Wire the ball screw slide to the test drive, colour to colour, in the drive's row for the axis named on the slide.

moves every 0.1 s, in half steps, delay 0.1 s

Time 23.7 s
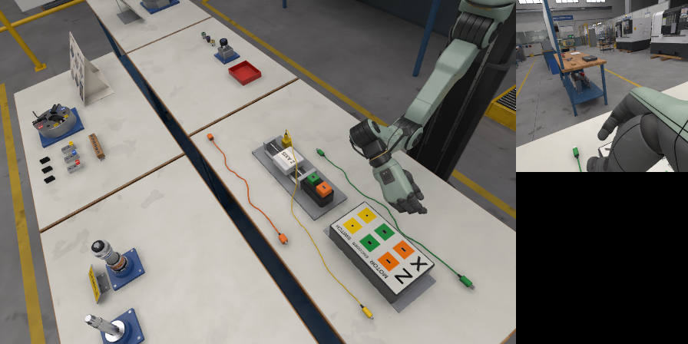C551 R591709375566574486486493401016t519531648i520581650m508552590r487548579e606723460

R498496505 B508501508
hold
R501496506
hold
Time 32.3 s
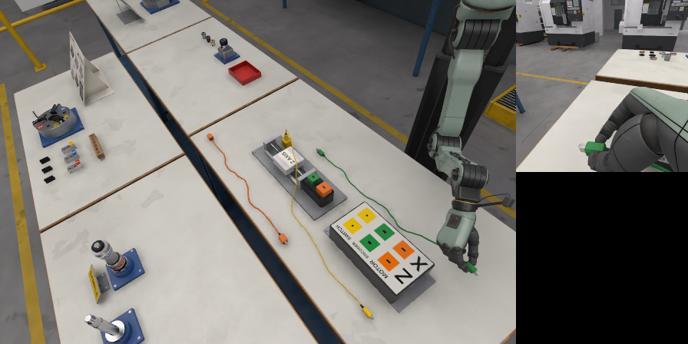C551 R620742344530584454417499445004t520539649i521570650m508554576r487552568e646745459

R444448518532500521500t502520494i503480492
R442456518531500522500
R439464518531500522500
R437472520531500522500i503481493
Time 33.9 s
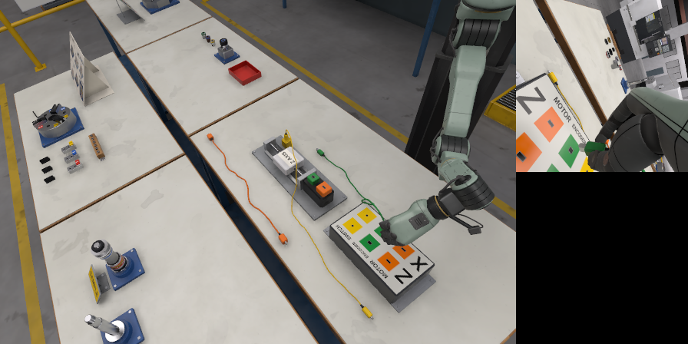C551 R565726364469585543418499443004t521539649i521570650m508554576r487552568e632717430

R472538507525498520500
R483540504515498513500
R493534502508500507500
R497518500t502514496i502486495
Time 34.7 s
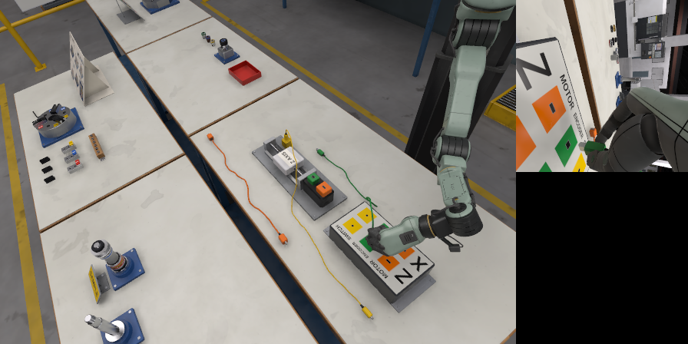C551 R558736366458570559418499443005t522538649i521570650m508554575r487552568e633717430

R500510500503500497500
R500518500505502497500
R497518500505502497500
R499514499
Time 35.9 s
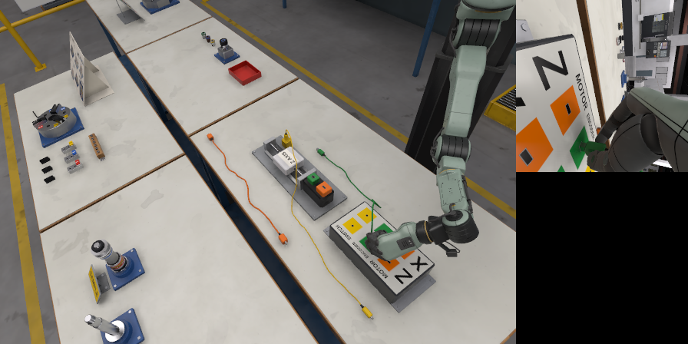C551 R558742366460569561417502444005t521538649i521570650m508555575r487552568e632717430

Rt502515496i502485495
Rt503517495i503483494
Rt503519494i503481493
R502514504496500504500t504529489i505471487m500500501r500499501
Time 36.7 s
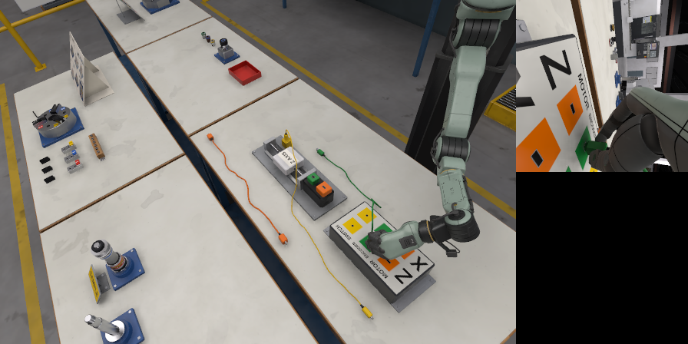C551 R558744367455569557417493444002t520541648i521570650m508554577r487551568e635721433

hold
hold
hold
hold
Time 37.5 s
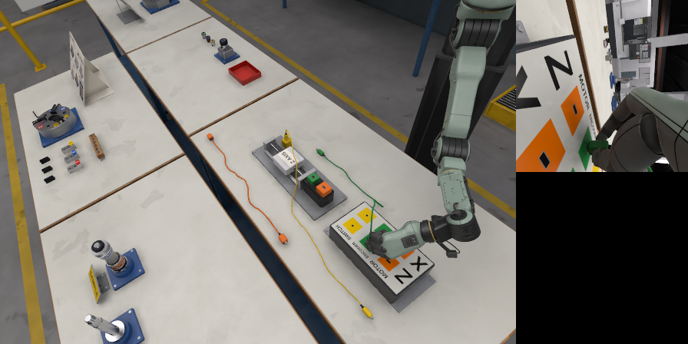C551 R559746367452568555418487444000t516545646i521574651m508554576r487551567e636723434

hold
Rt509536482i510452475
hold
R496530507504500493500t508533484i509454477
R492520503512502484500t508527489i508460482
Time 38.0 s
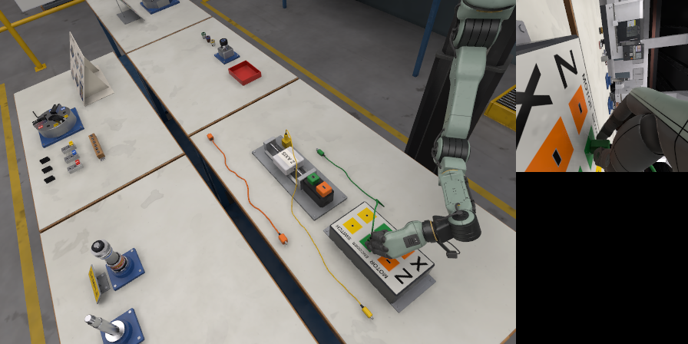C551 R560747367449568553419483444000t516546646i521575651m508554576r487551567e638726437

R487510497517502475500t507523491i507464485
R487500494514500478500t506522492i506467487
R490492496510500485500t504522492i505473489
R493492499505500491500t502522492i504477491
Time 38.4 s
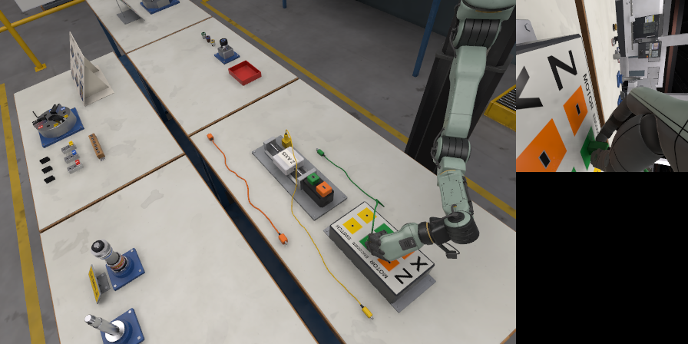C551 R559746367458569559417497444002t518541648i521571651m508554576r487551567e634720432

R496494499t501522492i504478492
Rt500521493i503479493
Ri503480493
Rt500516495i502485495
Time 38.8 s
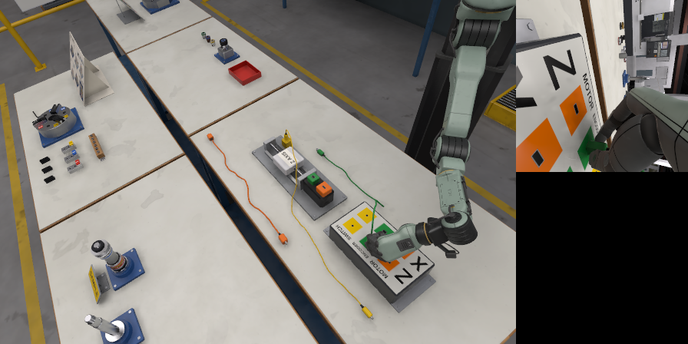C551 R558745366461569561417502444003t520540648i522571651m508554576r487551567e633718431

R497498500t500506498i501495498
Rt500501500i500501500
R498500499t500500499i500501500
R500498497i500501500
R505488491t500500499i500501500
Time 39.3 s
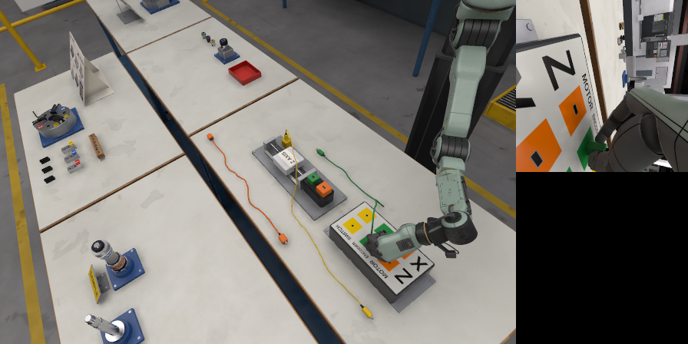C551 R558745366460569561417502444006t520538649i522572651m508554576r487551567e633718430

R512474481t500499500i500503500
R518460465495500496500t500495500i499507499m500499503r500499503
R519452458489500491500t499490500i498509499m500500505r500498507
R510456464481500486500t499493500i498508499m500497507r500497508
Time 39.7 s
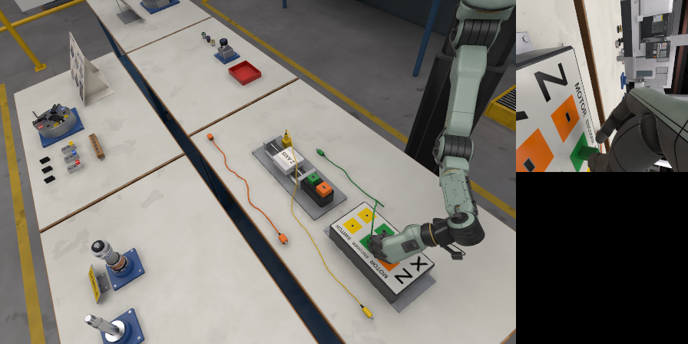C551 R560740362461570560417502444009t520536648i522575651m508553576r487551568e633713427

R497466473473498482500t500497500m500500509r500498508
R486472477469498478500m500500507
R482474478469500478500m500501505r500500503
R479478479469500478500r500501502
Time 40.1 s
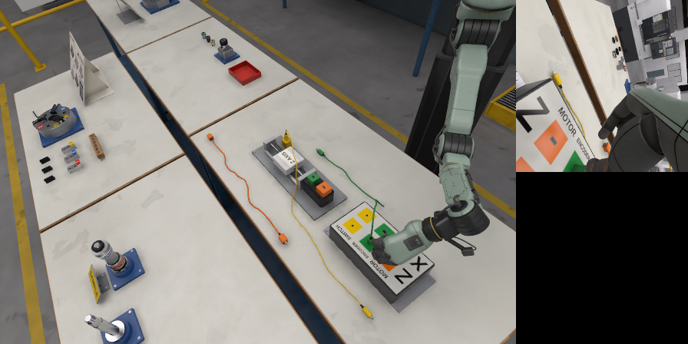C551 R561732354471584545418502443019t519529648i520583650m508552586r487548578e629708425

R479482479469498478500m500500502
R475480480469498478500r500500501
R473480482469500478500
R472482481469500478500
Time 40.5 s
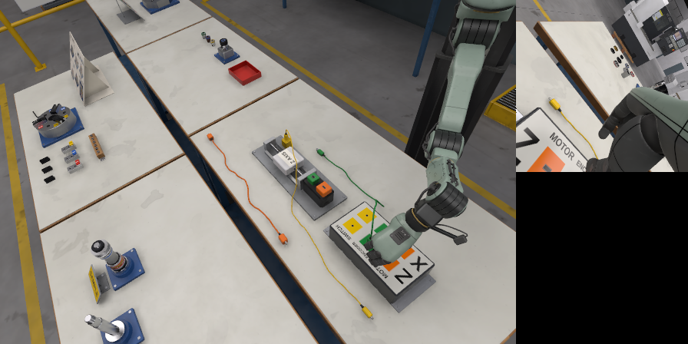C551 R557728348486596524419503441019t520529648i520584650m508552589r487549580e621706427

R472486481469498478500
R473486482469498478500
R472486483469500478500
R471488485470500479500
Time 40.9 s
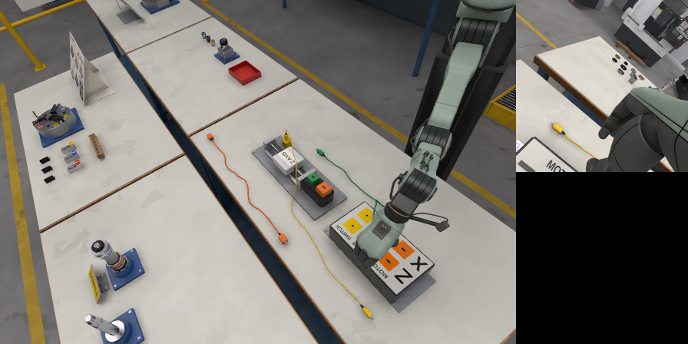C551 R552725343503600500420503440019t520529648i520584650m508552589r487548580e612703430

R471490485469498478500
R472492483469498478500
R474492485469500478500
R475494486469500478500
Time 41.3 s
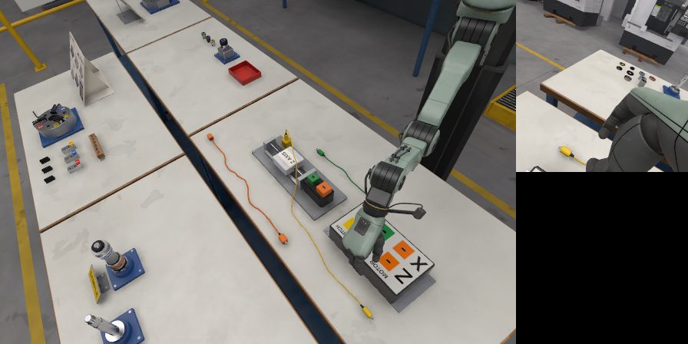C551 R546722338520596478421502438019t520529648i520584650m508552589r487548580e604702435

R477496490469500481500
R480498490469500481500
R483500493472500481500
R487500497481500486500
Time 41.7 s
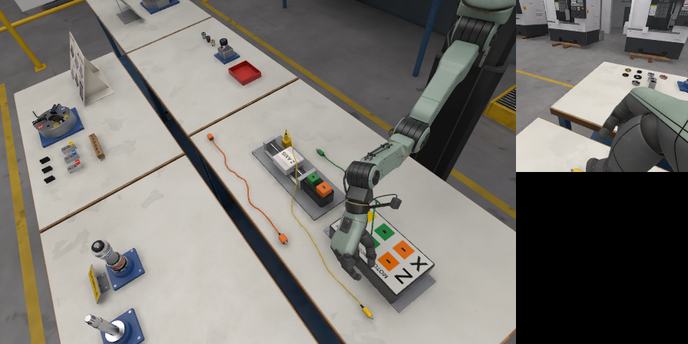C551 R542720334534584457422500438019t520529648i520584650m508552589r487548580e598702440

R494500498487500491500
R499500499
hold
hold
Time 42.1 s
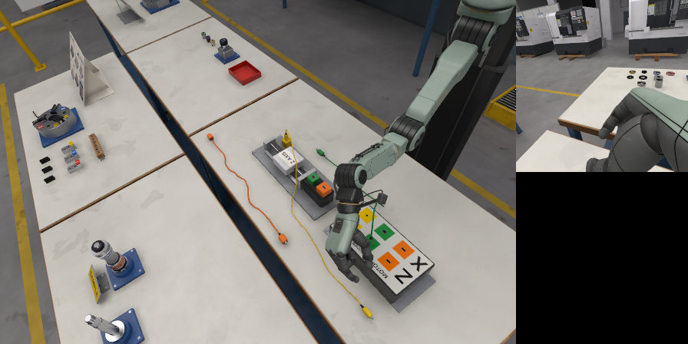C551 R540719333541575449422500438019t520529648i520584650m508552589r487548580e596703443

hold
R500504500
R500512500e500512500
R500524500e500526500
R500536500e500536500
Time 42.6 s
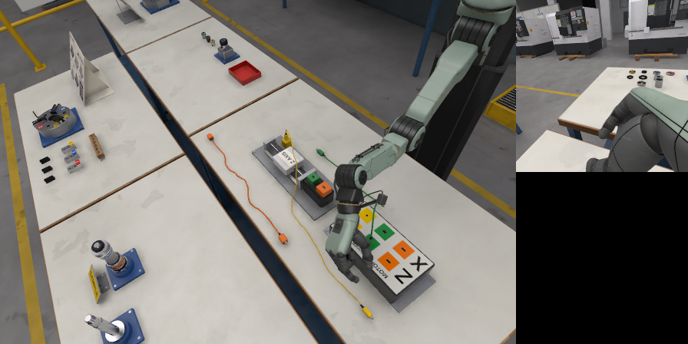C551 R540721333541576449422500438019t520529648i520584650m508552589r487548580e596704443

R500546500e500540503
R500548500e500540503
R500540500e500538500
R500538500e500538500
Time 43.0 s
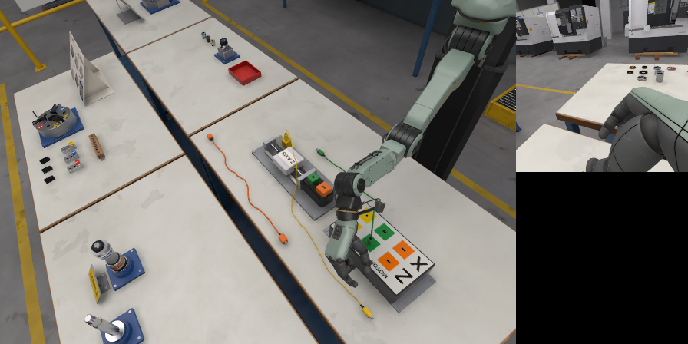C551 R540730333541576449422500438019t520529648i520584650m508552589r487548580e597713443

R500536500e500538500
R500536500e500538500
R500538500e500538500
R500538500e500538500
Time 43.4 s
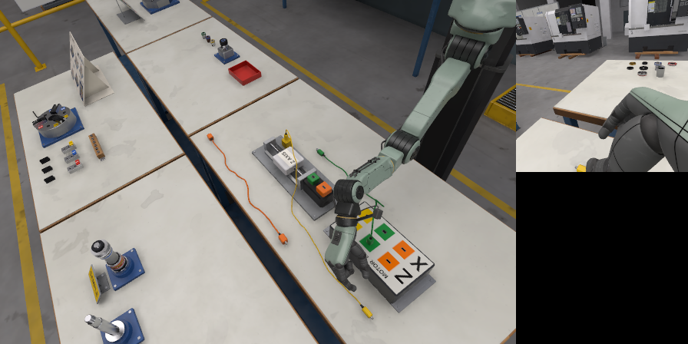C551 R540739333541576449422500438019t520529648i520584650m508552589r487548580e597721443

R500538500e500538500
R500536500e500538500
R500536500e500538500
R500538500e500538500
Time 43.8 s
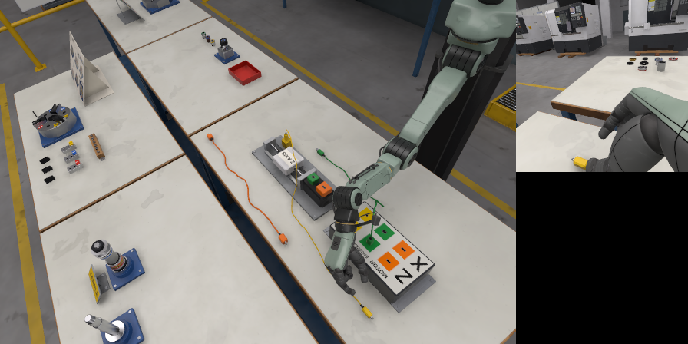C551 R540747333541576449422500438019t520529648i520584650m508552589r487548580e597730443

R500538500e500538500
R500532500e499536499
R501520501e499530499
Re499516499
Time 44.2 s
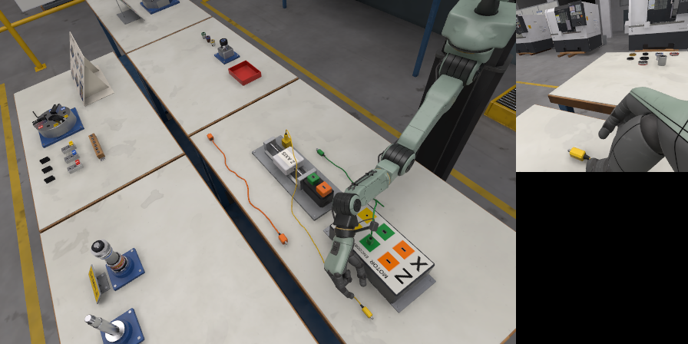C551 R540756333541576449422500438019t520529648i520584650m508552589r487548580e596738443

R500500500
hold
hold
hold
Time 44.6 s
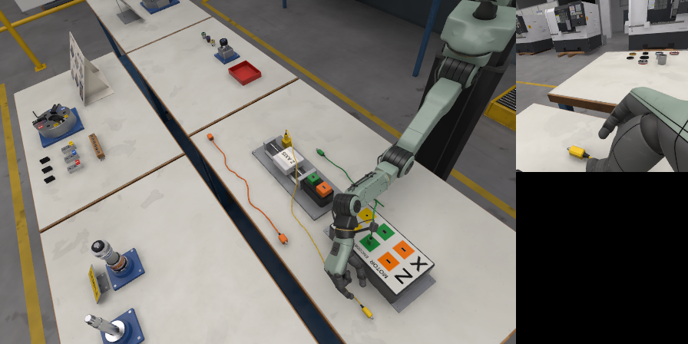C551 R540756333541576449422500438019t520529648i520584650m508552589r487548580e596740443

R505504491
R510508480
R515518468498498499500
R517530459
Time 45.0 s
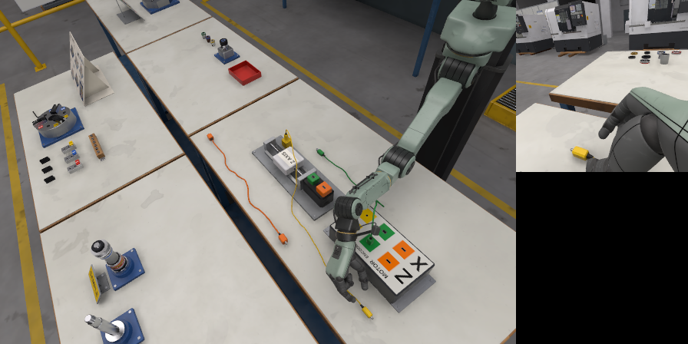C551 R541758330541575449422500438019t520529648i520584650m508552589r487548580e597739442

R517540459500498500500
R515542468
R510534482
R506526490
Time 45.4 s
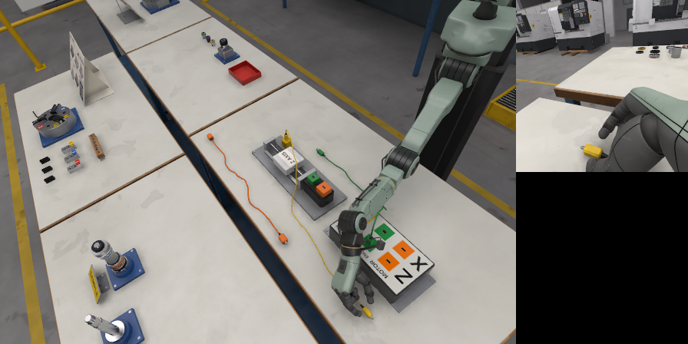C551 R545766322542575449423500436019t520529648i520584650m508552589r487548580e598735438

R504516496
R503508497
R501508498
hold
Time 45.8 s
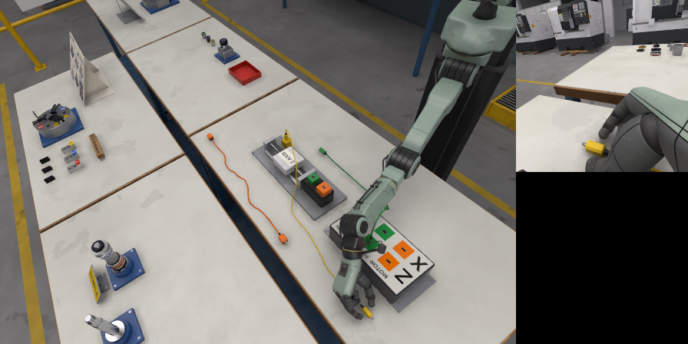C551 R546769321542575449423500436019t521530648i520584650m508552589r487548580e599735437

Rt499504500i500496500r500500499
R501506498t499511498i501489498m500500497r500500497
Rt500519496i502482496m500500496r500500496
Rt500518495i502483495
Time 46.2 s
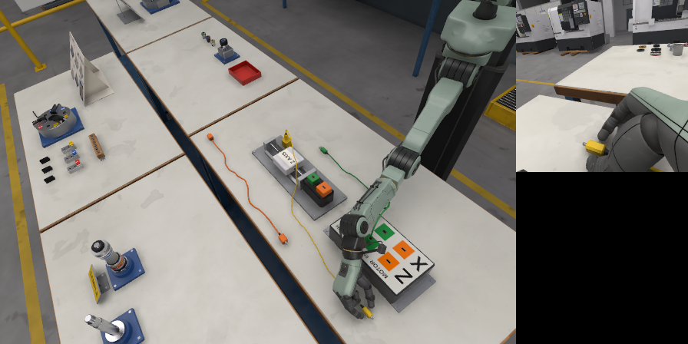C551 R546769321542575449423500436009t521536647i521576649m508552587r487548578e599735437

Rt500513497i502488497m500500496r500500496
Rm500500496
Rt500511497i502489497m500500496r500500497
Rt500513496i502487496m500500496r500501497
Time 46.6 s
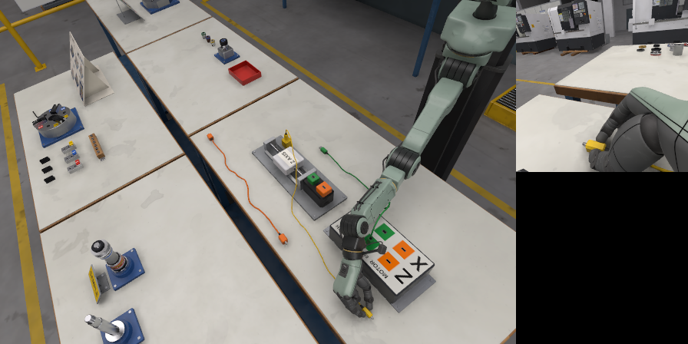C551 R546769321542575449423500436001t522542647i522572648m508552582r487548573e599736437

Ri502486496m500500496r500501497
Rt500514496r500501497
Rm500501497r500501497
R500502500
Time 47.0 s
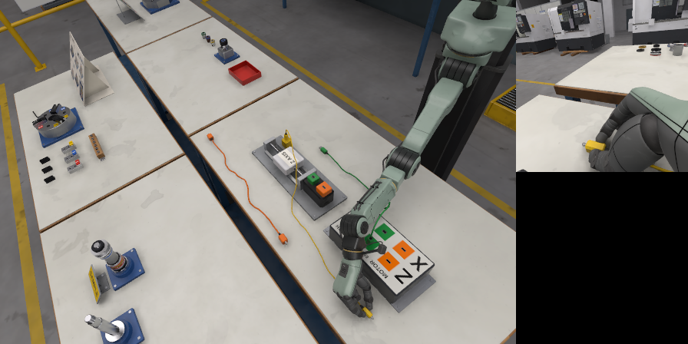C551 R546769321542575449423500437001t521542647i522571649m509552578r487550570e599736437

R500490500t500515496i502485495m500501498r500501498
R500472500
R500444506506500502500t501509498i502490497m500501499r499502499
R501424511512500508500t501504499i501495499
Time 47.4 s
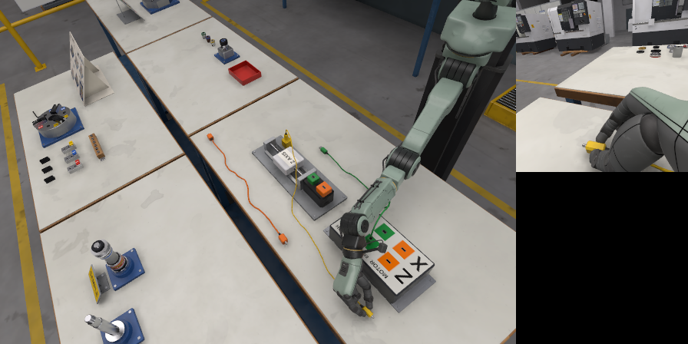C551 R546765321542575449423500437001t520542648i521572649m509553576r487551567e599735437

R503418518521502513500i501494498
R505424528529504515500t501507498i501492498
R505430537531504516500t501509497i501489496
R504434541532502518500t502512496i502488496
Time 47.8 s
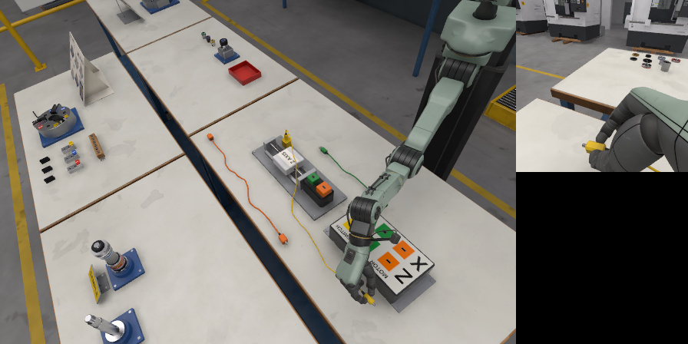C551 R546748327533587462421503439003t520541648i522572649m509554575r486552567e600730434

R503440545532502518500t502514495i502486495
R505444549532502518500t502515495i502485495
R506452551532502518500
R503456551532502518500t502516495i503484494
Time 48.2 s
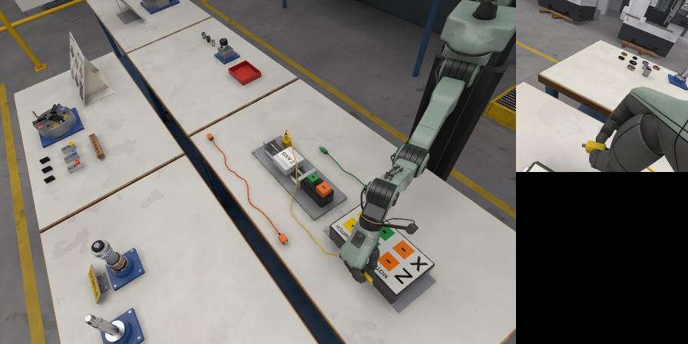C551 R546736338519597483419506442002t520542647i521571649m509554575r486552567e601724429

R503462551534504519500
R505466552534504519500
R505472555534502516500
R505476555534502516500
